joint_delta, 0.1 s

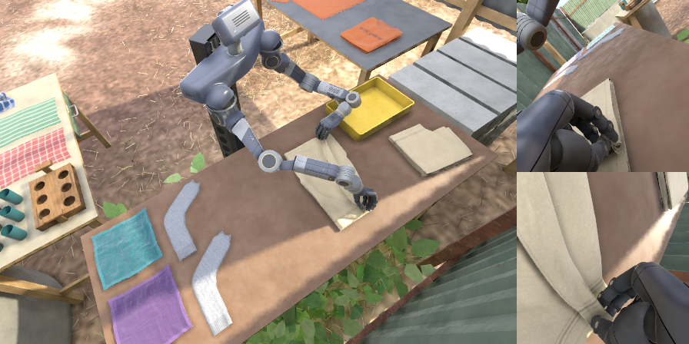R joints 14 73 -62 28 64 -52 -67, 757 -211 832, 34 -42 -84, 46 86 -24, 1, tips 17 44 122, 21 61 125, 4 59 125, -13 55 122, -28 57 109. L joints 36 46 -56 69 97 -103 -88, 427 99 828, -18 -33 -93, 40 83 -38, 0, tips 14 -51 120, 27 -56 125, 4 -61 126, -12 -54 122, -28 -54 109. Torso joints 520. Base. Camera 697 -827 1959, -33 43 -84, 86 50 -9

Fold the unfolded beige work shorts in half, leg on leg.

R504496504506503506498499t503530483i499479491m501491496l500500500 L502501497507493502502500t506475484i493518492m501513494r500500500l500500500 B500500500
